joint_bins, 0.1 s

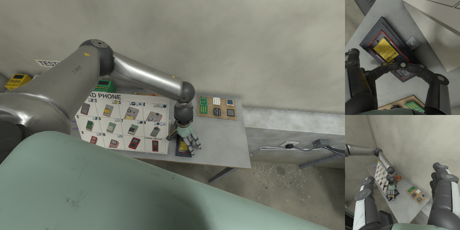R joints -21 59 61 129 -60 46 167, 400 -292 553, 42 90 -15, 91 -42 2, 126, tips 0 -75 145, 23 74 147, 0 74 147, -23 74 147. L joints 73 23 -110 99 -63 -17 43, 410 66 27, -4 -6 -100, 52 85 -7, 12, tips 0 17 129, 23 -93 136, 0 -13 130, -23 -93 136. Torso joints 844. Base. Head 19 60. Camera 117 20 754, 47 16 -87, 32 -95 0

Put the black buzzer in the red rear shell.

128 128 128 128 128 128 128 255 128 128 128 128 128 128 128 128 128 128 128 128 127 128 128 127 129 128 127 0 128 128 128 128 128 128 128 128 128 128 128 128 128 128 128 128 128 128
